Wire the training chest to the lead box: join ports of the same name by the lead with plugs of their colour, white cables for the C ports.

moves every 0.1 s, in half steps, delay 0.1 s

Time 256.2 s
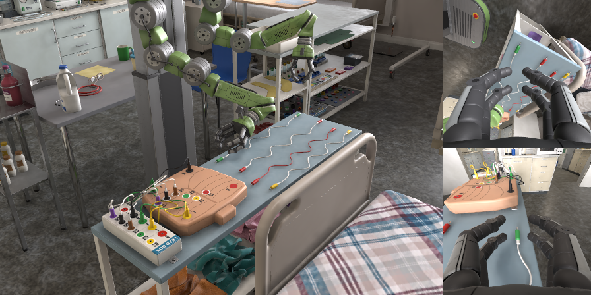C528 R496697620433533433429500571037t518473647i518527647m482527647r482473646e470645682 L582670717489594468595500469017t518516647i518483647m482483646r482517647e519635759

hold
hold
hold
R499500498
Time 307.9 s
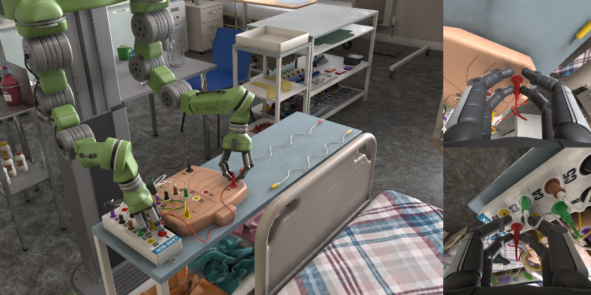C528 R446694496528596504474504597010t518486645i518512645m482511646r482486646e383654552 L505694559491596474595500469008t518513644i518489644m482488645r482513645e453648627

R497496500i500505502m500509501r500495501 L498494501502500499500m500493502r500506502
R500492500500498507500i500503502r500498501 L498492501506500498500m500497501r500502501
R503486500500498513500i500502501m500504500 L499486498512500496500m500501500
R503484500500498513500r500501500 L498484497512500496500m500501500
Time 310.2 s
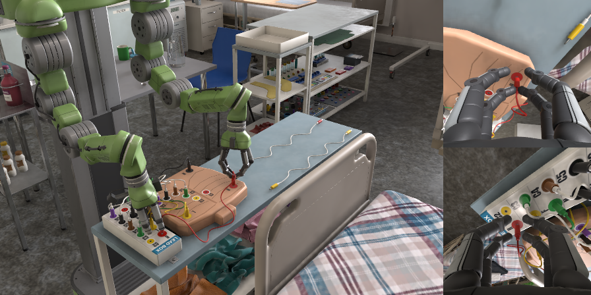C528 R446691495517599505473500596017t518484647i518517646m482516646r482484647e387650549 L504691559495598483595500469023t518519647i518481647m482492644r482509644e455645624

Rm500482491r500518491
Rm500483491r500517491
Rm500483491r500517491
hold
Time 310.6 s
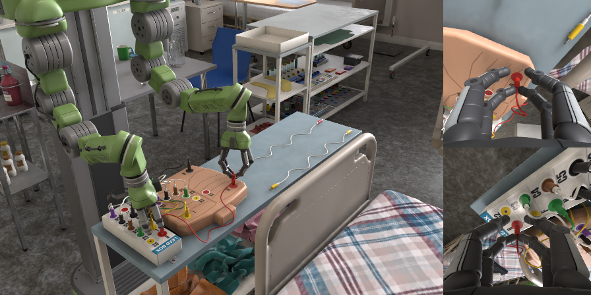C528 R446691495516599505473500596023t518481647i518520646m482509644r482492644e387650549 L504691559495598483595500469023t518519647i518481647m482492644r482509644e455645624

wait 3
R497506502 L498506501
R497512502 L497514502
R497518502 L497518502
R497522502 L498524504
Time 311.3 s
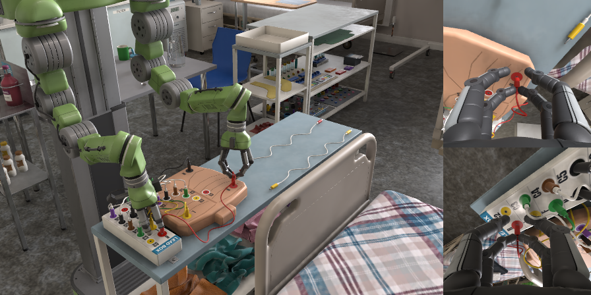C528 R446692495517598505473500596023t518481647i518520646m482509644r482492643e387650549 L504691559495598483595499469023t518519647i518481647m482492643r482509644e454645624

R497524502r500513494 L498528504r500487494
R498524501 L498530504m500513494
R500524503r500514494 L498532507m500514494
Rm500484492 L499532506
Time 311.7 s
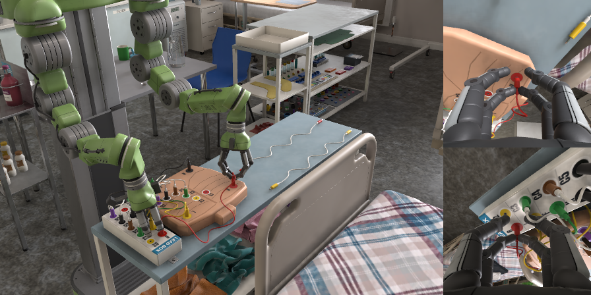C528 R446693495518598504473501596023t518481647i518520646m482508643r482491643e387651549 L504692559495598481595498469023t518519647i518480647m482492643r482509642e454646624

Rm500487494
hold
Lm500510496
R500522503
R500520503t500503500i500497500m500508504r500492504 L498520501t500497500i500503500m500492504r500509505
R500508503t500503499i500495499m500503503r500497503 L498508501t500496499i500505499m500497503r500504504
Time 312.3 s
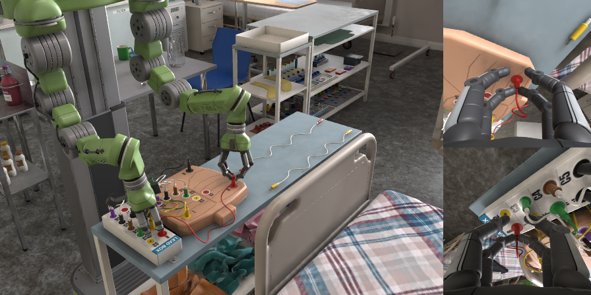C528 R446693495519598504473501596023t518481647i518520646m482508642r482491643e387651549 L504693559495598481595498469023t518519647i518480647m482491642r482509642e454646624

R498496501t500506498i500491497m500499501r500502501 L498496501t500494498i500509497m500501501r500500502
R500490500t500501500i500499500m500506502r500496502 L499488498t500499500i500501500m500496502r500503501
Rt500499501m500506502 L498490501
Rm500506502 Lt500502501m500496501
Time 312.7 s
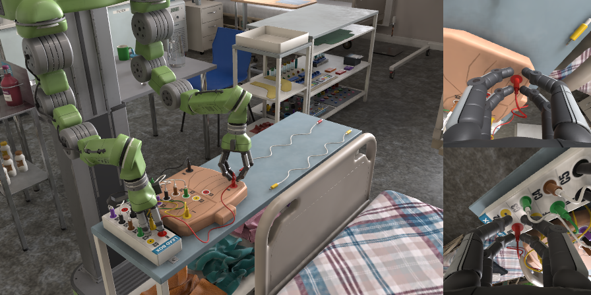C528 R446693495517598505473500596013t518485646i518514645m482514646r482487646e387651549 L505693559495598483595500469013t518515646i518486645m482486646r482514646e454646624

R495496504m500502501 L498492504
R493484500 L500476510m500499500
R488468497 L506456518
R481454495500498500500m500499499 L515440533498500501500
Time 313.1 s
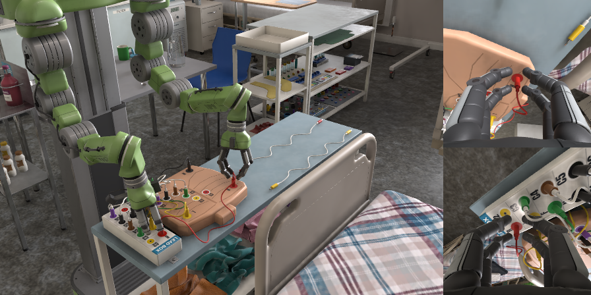C528 R445691495517598505473500596016t518484647i518516646m482517647r482483647e387650549 L504690560495598483595500469016t518516647i518484646m482483647r482516646e454645624

R474446492500496497500 L524434547495500504500
R466442485502496493500 L536444563491500504500
R456444478504494492500 L547458575488500504500
R451454472506492488500 L555468579488500504500
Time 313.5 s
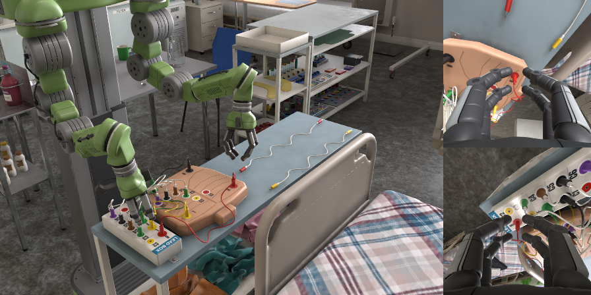C528 R440680493519598506471500596016t518484647i518516646m482516646r482483647e385645548 L510677569493598479595500469016t518516647i518484646m482483647r482517646e456639627

R449464469506490485500 L555474576488500504500
R453472471505490486500 L549480568488500504500
R462478476503492488500 L539482558490500503500
R477486487502496493500 L522488536
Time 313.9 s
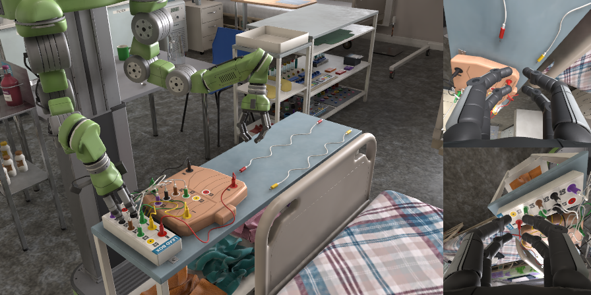C528 R430671487529595511464500593016t518484647i518516646m482516646r482483647e381639545 L522671585490595469595500469016t518516647i518484646m482483647r482517646e460635632

hold
R498500501500500500500
hold
hold
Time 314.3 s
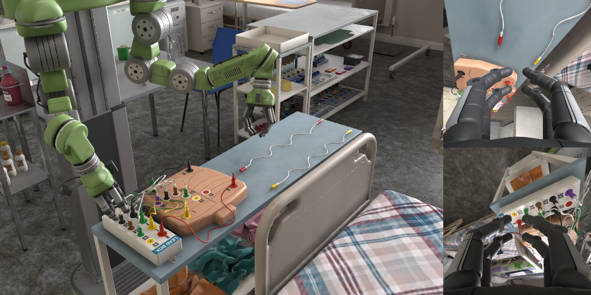C528 R427670485531594513463500593016t518484647i518516646m482516646r482483647e380638543 L525670590489594467595500469016t518516647i518484646m482483647r482517646e462634634

hold
B500501500
B500506500
B500513500
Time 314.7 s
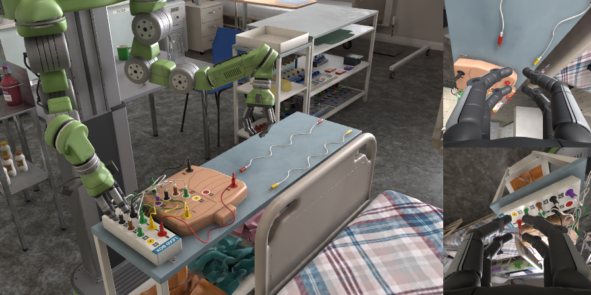C528 R427670485532594513463500593016t518484647i518516646m482516646r482483647e380638544 L525670590489594468595500469016t518516647i518484646m482483647r482517646e462634634

B500521500
R503496508 B500528500
B500534500
B500540499
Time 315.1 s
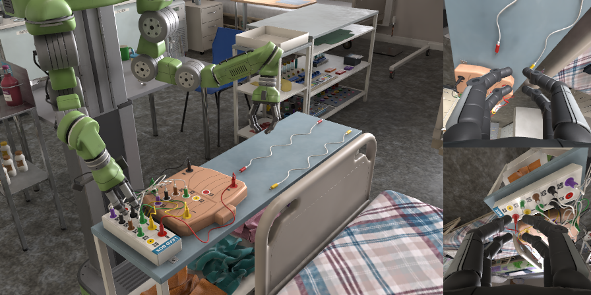C528 R434670492532594513463500593016t518484647i518516646m482516646r482483647e386638550 L532670597489594468595500469016t518516647i518484646m482483647r482517646e468634640

B500546499
B500551499
B500554500
B499558500
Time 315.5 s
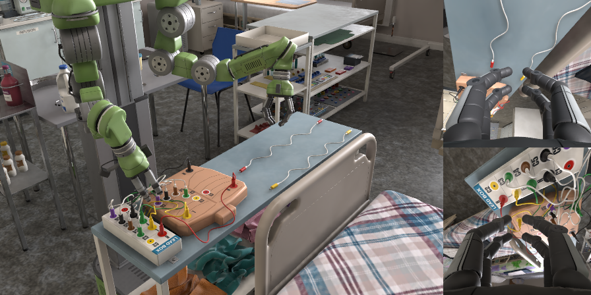C528 R450670510532594513463500593016t518484647i518516646m482516646r482483647e403638569 L548670614489594468595500469016t518516647i518484646m482483647r482517646e485634659

B499561500
B500563499
B500564499
B500565500
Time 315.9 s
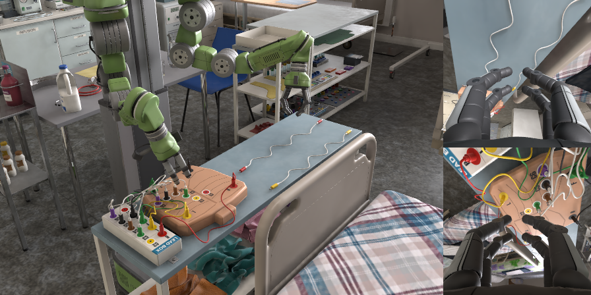C528 R469670530532594513463500593016t518484647i518516646m482516646r482483647e422638589 L567670635489594468595500469016t518516647i518484646m482483647r482517646e504634679

B500565500
B500564499
B500562499
B500560500
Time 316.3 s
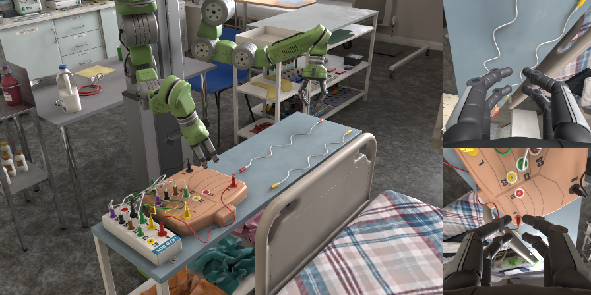C528 R488670551531594513463500593016t518484647i518516646m482516646r482483647e441638610 L587670655489594468595500469016t518516647i518484646m482483647r482517646e524634700

B500556500
B500552499
B500548499
B500543500
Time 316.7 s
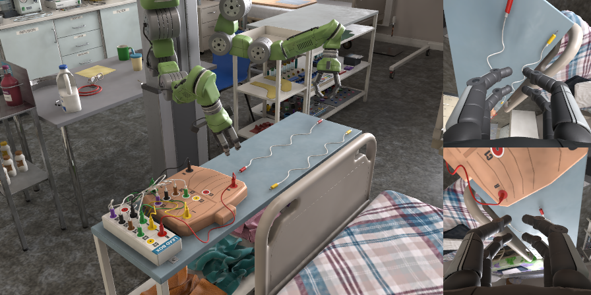C528 R503669567531594512463500593016t518484647i518516646m482516646r482483647e454638623 L601670671489594467595500468016t518516647i518484646m482483647r482517646e536634713

B500537500
B500531500
B499525500
B499518500
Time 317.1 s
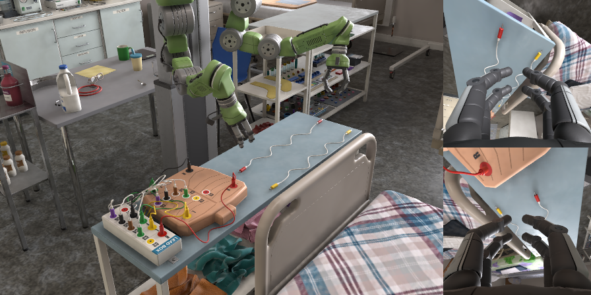C528 R514670579531594512463500593016t518484647i518516646m482516646r482483647e467638637 L613670683489594467595500468016t518516647i518484646m482483647r482517646e550634727

B500510500
hold
hold
hold
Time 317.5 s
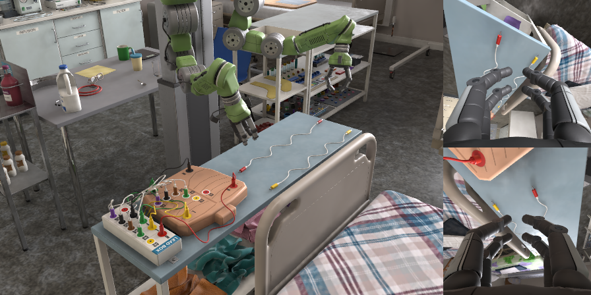C528 R515670580531594513463500593016t518484647i518516646m482516646r482483647e469638639 L614670685489594468595500468016t518516647i518484646m482483647r482517646e551634729

hold
hold
hold
hold
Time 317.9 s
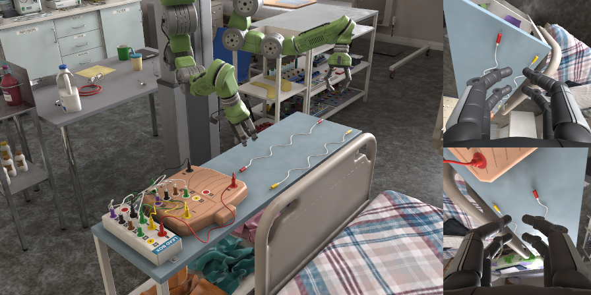C528 R515670580532594513463500593016t518484647i518516646m482516646r482483647e468638639 L614670684489594468595500468016t518516647i518484646m482483647r482517646e551634729

hold
hold
L497500500
R498510501e502512499 L498510501e502512499
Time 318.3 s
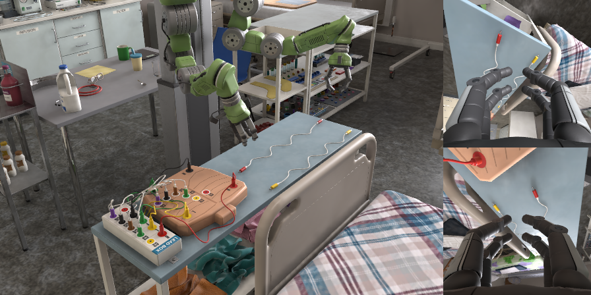C528 R515670580532594513463500593016t518484647i518516646m482516646r482483647e469638639 L614670684489594468595500468016t518516647i518484646m482483647r482517646e551634729

R500526503e502528499 L500526503e502528499
R500542503e500542500 L500540503e500540500
R498548501e500546500 L498548501e500546500
R498546501e500546500 L498546501e500546500
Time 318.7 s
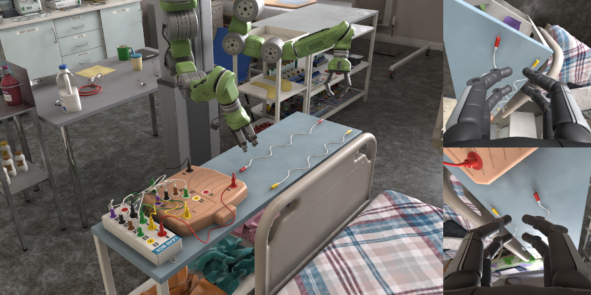C528 R515678580532594513463500593016t518484647i518516646m482516646r482483647e469646639 L614678685489594468595500469016t518516647i518484646m482483647r482517646e551642729

R498536501e500540497 L498536501e502540499
R498520501e500526497 L498520501e502526499
L498506501
hold
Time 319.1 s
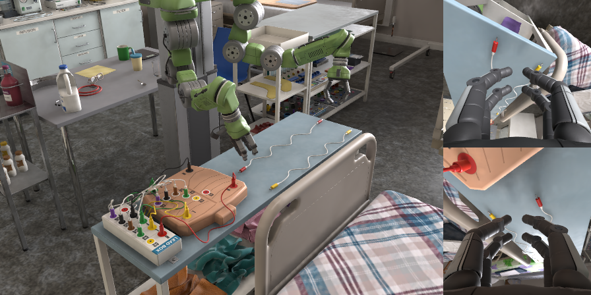C528 R516683580532594513463500593016t518484647i518516646m482516646r482483647e469652639 L614684684489594468595500468016t518516647i518484646m482483647r482517646e551648729

R497500502
hold
hold
L503504490517504489500t500505500i500494500m500495500r500505500
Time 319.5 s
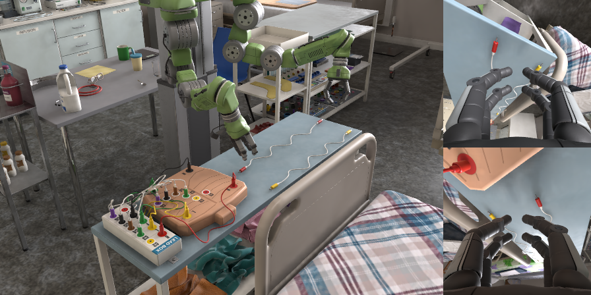C528 R515684580532594513463500593016t518484647i518516646m482516646r482483647e469652639 L614684685489594468595500468016t518516647i518484646m482483647r482517646e551648729

L506510478537508479500t500511500i500489500m500490500r500510500
L507512467549512472500
L508514464556512468500
L508516461559512465500e500510437
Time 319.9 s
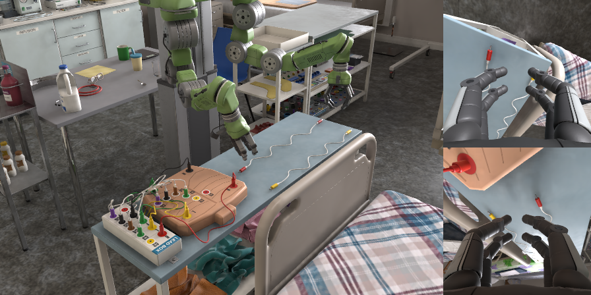C528 R515684580531594513463500593016t518484647i518516646m482516646r482483647e469652639 L616686680504600496592495461036t518526647i518475646m482474647r482525646e552649723

L507518460560514467500
L507520460560514467500
L507522460561514464500r500501500
L506526458559514465500
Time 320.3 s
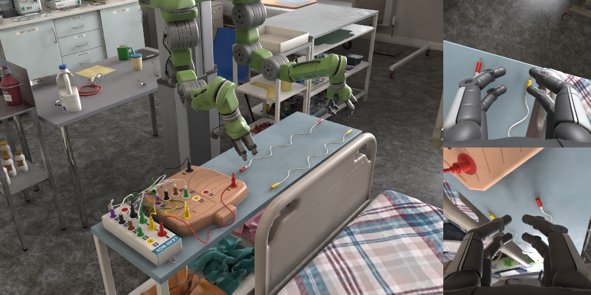C528 R515684580531594513463500593016t518484647i518516646m482516646r482483647e469652639 L619691671533584543585493448038t518527647i518473646m482473647r482527646e552653704

L506528458559514465500
L505528461556514468500
L505526466551514471500
L503522475540512477500
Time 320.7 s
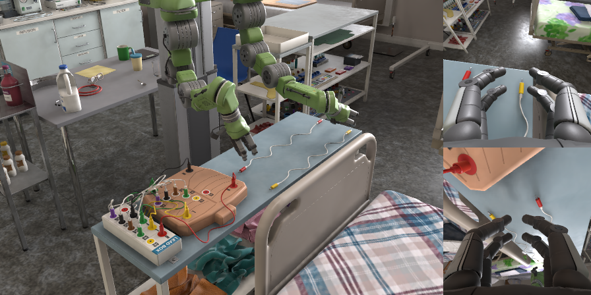C528 R515684580531594513463500593016t518484647i518516646m482516646r482483647e468652640 L621696662555549568578498438038t518527647i518473646m482473647r482527646e551655688

R500498503 L502516483529508483500
L501510494516504491500
hold
hold
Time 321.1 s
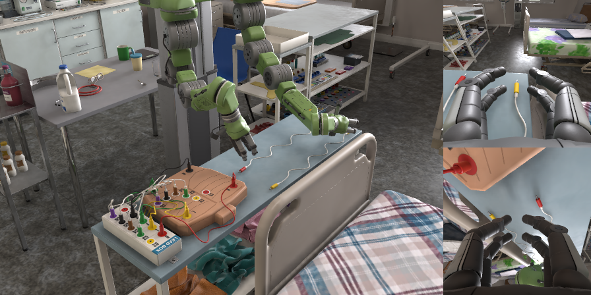C528 R515684580532594513463500593016t518484647i518516646m482516646r482483647e468652640 L622697660561534572576500435038t518527647i518473646m482473647r482527646e552653682

hold
hold
hold
L502500503
hold
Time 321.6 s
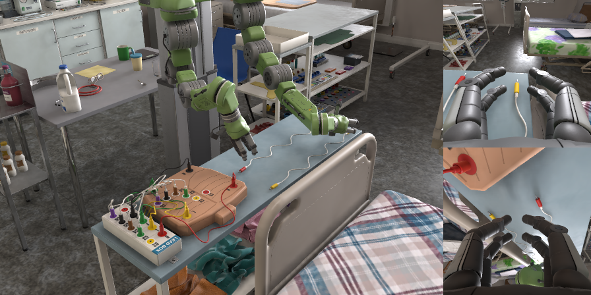C528 R515684580532594513463500593016t518484647i518516646m482516646r482483647e468652639 L622698660561534571576500435038t518527647i518473646m482473647r482527646e552653682

hold
hold
L507508512500502500500t500494500i500505500m500506500r500495500
L513518520500504500500t500489500i500510500m500510500r500489500
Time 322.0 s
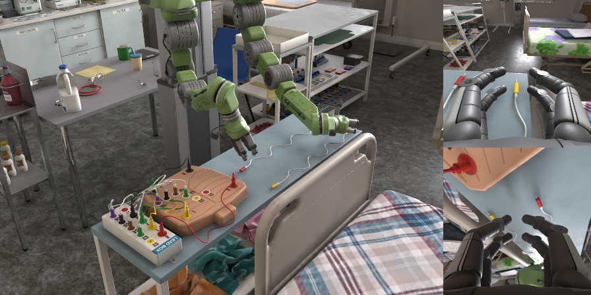C528 R515684580532594513463500593016t518484647i518516646m482516646r482483647e468652639 L622698660561534571576500435038t518527647i518473646m482473647r482527646e552653682

L512524519t500490497i500515496m500515496r500485496
L508524514t500499500i500501500m500501500r500499500
L504520509t500499501i500501501m500501501r500499501
L501518504t500490497i500514495m500514495r500486495
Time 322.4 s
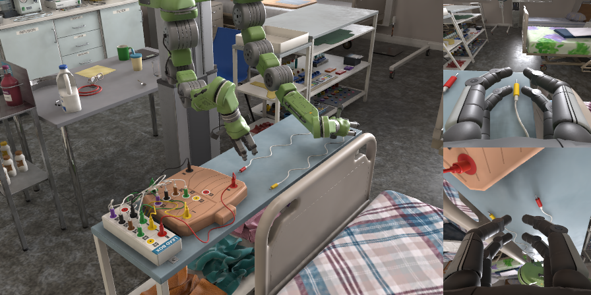C528 R515684580532594513463500593016t518484647i518516646m482516646r482483647e468652639 L625704663562534570575500434021t518519646i518482646m482482646r482518646e553655684

L498512501t500473487i500536480m500537479r500464480
L498506501t500499500i500501500m500502500r500499500
Lt500509504i500487506m500493503r500507503
Lt500509504m500492504r500508504
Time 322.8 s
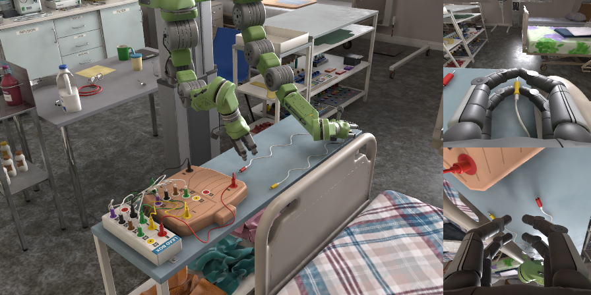C528 R515684580532594513463500593016t518484647i518516646m482516646r482483647e468652639 L625705663563534570575500433005t518512645i518491644m482487645r482513645e553655683

L501502504m500493503r500506503
Lm500494502r500505503
Lt500503500i500496501m500510499r500490499
Li500497500m500522490r500478490
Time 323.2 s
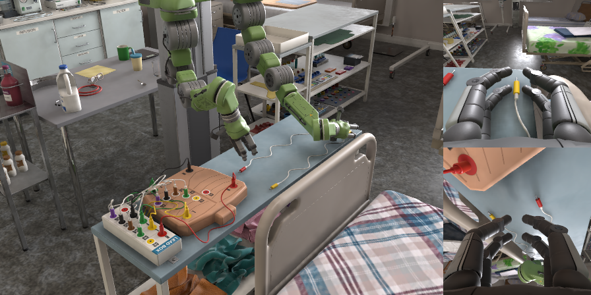C528 R515684580532594513463500593016t518484647i518516646m482516646r482483647e469652639 L625705663563534570575500433018t518517647i518483647m482484647r482517648e553655683

hold
Lm499515492r498485492
Lm498515493r498485493
Lm498514493r497486493
Lm499514493r497486493
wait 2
